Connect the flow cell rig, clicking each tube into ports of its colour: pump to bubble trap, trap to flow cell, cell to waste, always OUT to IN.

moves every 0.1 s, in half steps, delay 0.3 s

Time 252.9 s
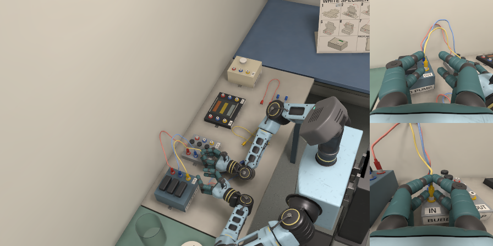C550 R471886517414500552552500586000t519497630i519507632m481511630r481489630e558843536 L471866475426501567567501574026t519521631i519479631m481479631r481521631e489836372

R503502499
R503498499
R503496499
R503496499
L503498499
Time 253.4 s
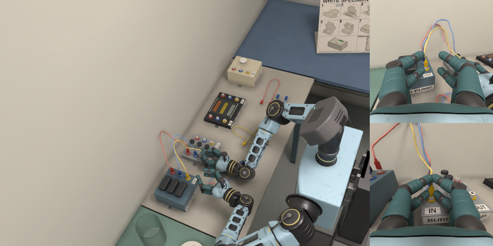C550 R471886517414500551551500586000t519497630i519507632m481511630r481489630e559842536 L470866475426502567567501574026t519521631i519479631m481479631r481521631e489836372

hold
hold
hold
R501494498
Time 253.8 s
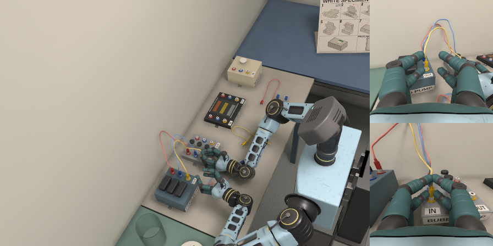C550 R470886517414502551551500586000t519497630i519507632m481511630r481489630e559842537 L470866476426502567567501574026t519521631i519479631m481479631r481521631e489836372

hold
R503492499
hold
hold
hold
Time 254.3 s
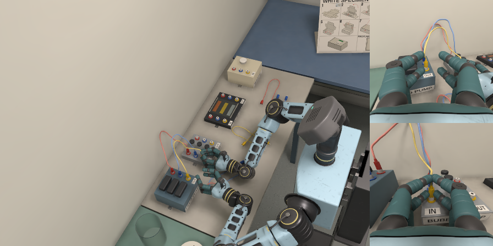C550 R470885517414502551551500586000t519497630i519507632m481511630r481489630e559842537 L470866476426502567567501574026t519521631i519479631m481479631r481521631e489836372

hold
R504498498
hold
hold
